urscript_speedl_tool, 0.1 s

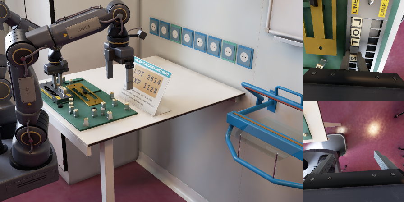R -100 481 1240, 0 100 0, 60 0 -80, 110. L -467 770 1897, 0 100 0, -80 0 -60, 17. Base. Camera 818, 1 41 91, 100 -1 0

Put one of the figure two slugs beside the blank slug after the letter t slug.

speedl(in_tool([0.000, 0.000, 0.000, 0.00, 0.00, 0.00]), a=5) # right
rq_move(0) # right
speedl(in_tool([0.000, 0.000, 0.000, 0.00, 0.00, 0.00]), a=5) # left
rq_move(190) # left
set_base([0.000, 0.000, 0.00])
